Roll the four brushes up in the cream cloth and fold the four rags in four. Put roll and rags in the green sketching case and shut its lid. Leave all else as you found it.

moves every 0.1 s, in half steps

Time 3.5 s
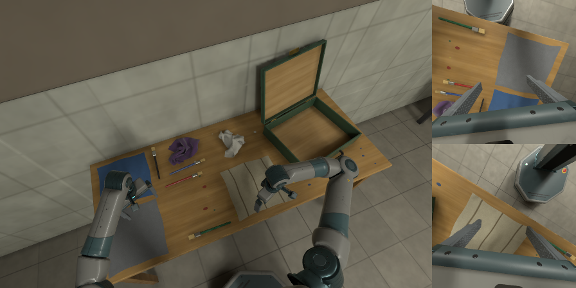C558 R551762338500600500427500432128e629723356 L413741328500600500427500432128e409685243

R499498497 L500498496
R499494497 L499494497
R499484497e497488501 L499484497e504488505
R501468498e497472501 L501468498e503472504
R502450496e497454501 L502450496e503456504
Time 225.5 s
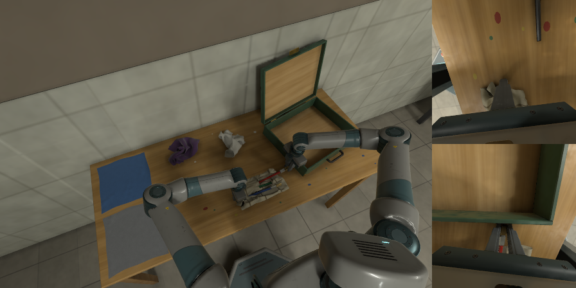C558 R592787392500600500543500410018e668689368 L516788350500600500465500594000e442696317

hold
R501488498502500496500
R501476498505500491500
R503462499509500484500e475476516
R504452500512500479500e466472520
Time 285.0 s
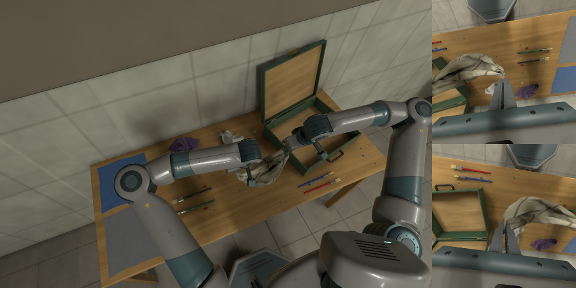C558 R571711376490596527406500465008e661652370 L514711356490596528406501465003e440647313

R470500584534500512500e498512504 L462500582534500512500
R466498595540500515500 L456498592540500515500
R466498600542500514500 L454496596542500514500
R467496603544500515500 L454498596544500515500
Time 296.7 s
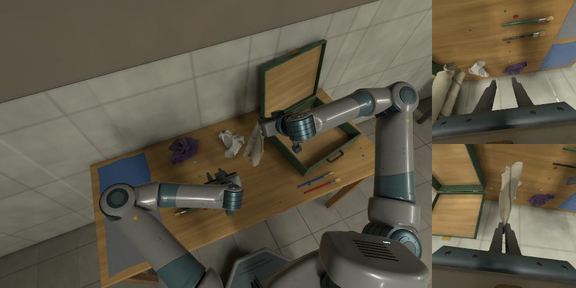C558 R541679392476571566406500465008e638636373 L492724358476571567406501466044e426660303

hold
hold
hold
hold
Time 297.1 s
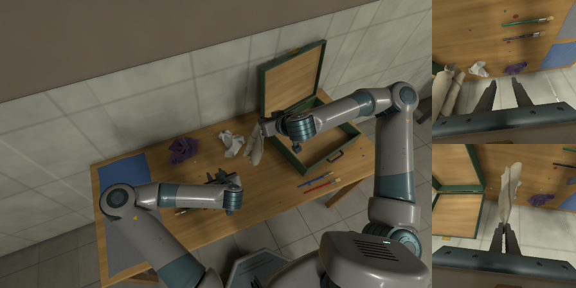C558 R541679392476571566406500465008e638636373 L492724358476571567406501466044e426660303

hold
hold
hold
hold
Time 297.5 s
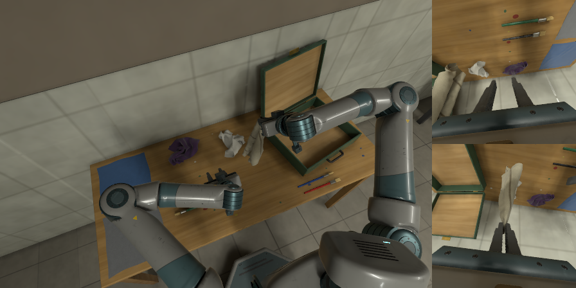C558 R541679392476571566406500465008e638636373 L492724358476571567406501466044e426660303

hold
hold
hold
hold
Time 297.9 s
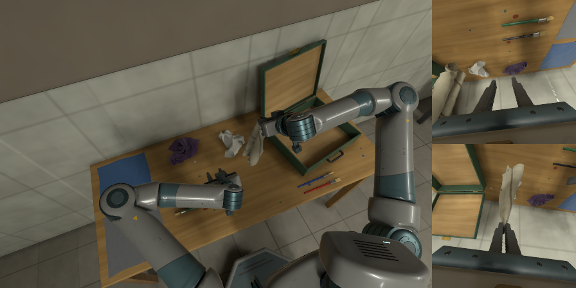C558 R541679392476571566406500465008e638636373 L492724358476571567406501466044e426660303

hold
hold
hold
hold
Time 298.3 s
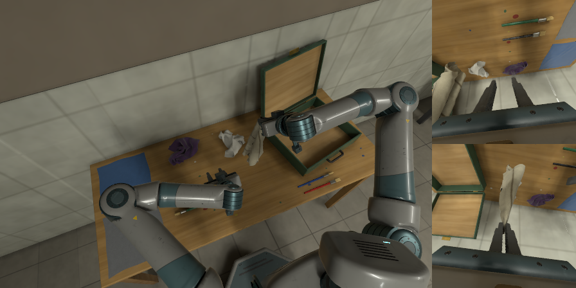C558 R541679392476571566406500465008e638636373 L492724358476571567406501466044e426660303

hold
hold
hold
R497508473492500498500 L492500489498500499500
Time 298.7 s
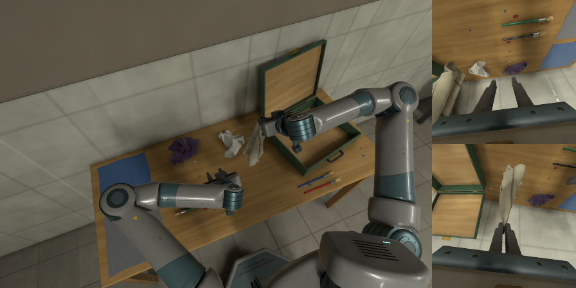C558 R541679392476571566406500465008e638636373 L492724358476571567406501466044e426660303

R492520443485500494500 L482502479492500498500
R485532407475498491500 L468504467489500496500
R479542381468498487500 L459504459485500494500
R477546367464500487500e426488505 L453504453482500492500
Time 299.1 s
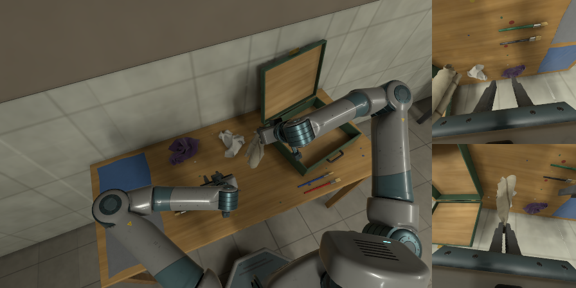C558 R539683380478579558406500465008e632635373 L487724354477575563406500466044e421660297

R477550359460500485500e420488504 L451506452479500493500
R479550356460500485500 L452506451479500493500
R480550357460500485500 L455506453481500494500
R483554365460500485500 L459504455483500493500e461494426
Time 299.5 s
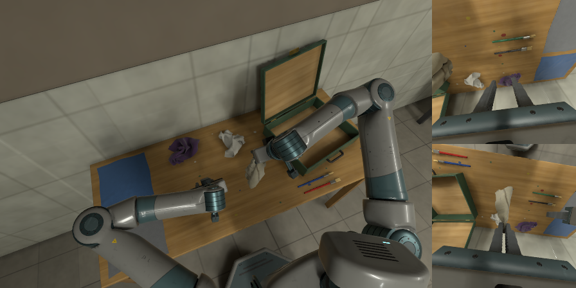C558 R536692357485591540406500465008e618633374 L479726346481582554406500466044e413659285

R484560379460500485500 L463502459485498494500
R487578411463500489500 L475502470489498496500
R492592448467500489500 L489502483492500498500
R505604491473500492500 L502504492492500498500
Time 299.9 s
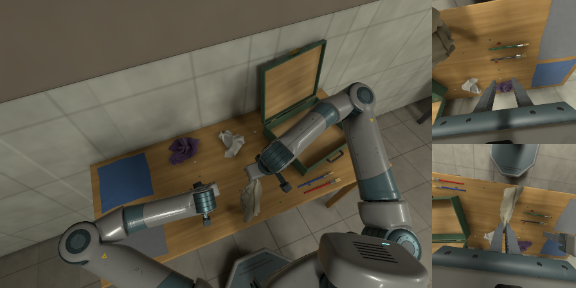C558 R533704341493598520406501465008e608639375 L474726340483586548406501465044e409658276

R517606523481500494500 L511508497489500496500
R529604548486500497500 L518514496485500494500
R534600562490500497500 L521518495481500494500
R538598569492500498500 L522520494481500494500
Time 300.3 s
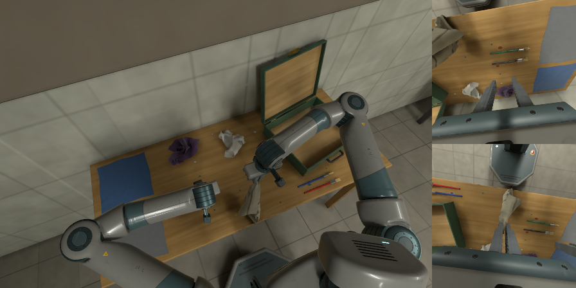C558 R536721347496599510406500465008e613655380 L476729340486590541406501465044e409658278

R537598573492500498500 L522520494479500493500
R537600573492500498500e561574506 L522520494479500493500
R537598573492500498500 L522520494479500493500
R537598573495500497500 L522520494479500493500
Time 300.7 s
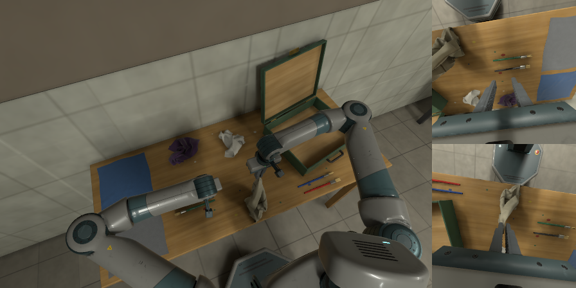C558 R542738359498600504406500465008e624667382 L479732339489595530406500465044e411658282

R537598573495500497500 L520520493480500491500
R537596573495500497500 L519516494482500492500
R539592574 L516514495485500494500
R540586577498500499500 L512508495
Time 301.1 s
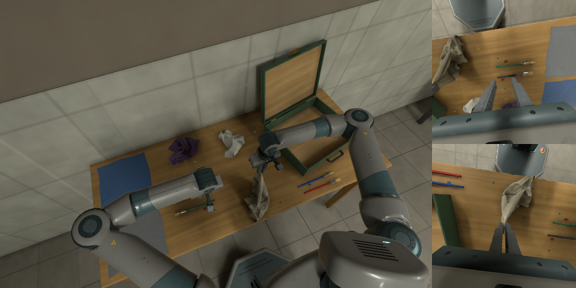C558 R547754372500600500406500465008e631678381 L482735339493598519406500465044e413660285

R540580577
R542576578e532534492 L505500496498500499500
R540572577
R542572578
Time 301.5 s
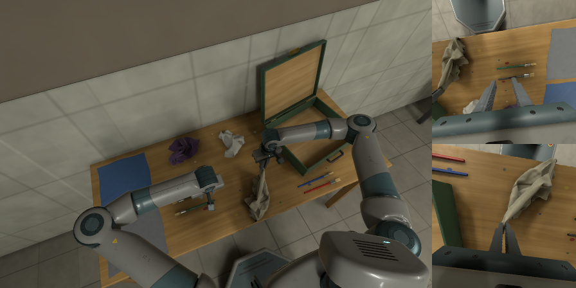C558 R554767385500600500406500465008e637684380 L483736338494598517406500465044e413660286

R542572578
R540570577
R538568571
R533558561
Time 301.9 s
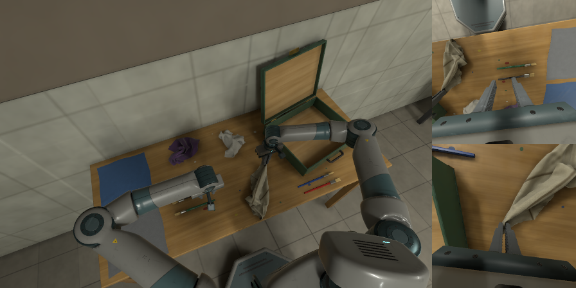C558 R560780398500600500406500465008e640690378 L483736338494598517406501465044e413660286

R528550549
R520536538
R514528528
R509516516
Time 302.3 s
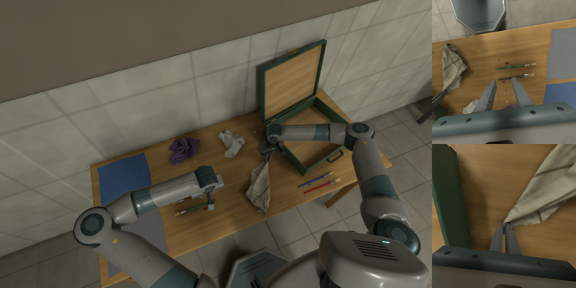C558 R564787405500600500406500465008e641694378 L483736338494598517406501465044e413660286

hold
hold
hold
hold
L518510505498500499500
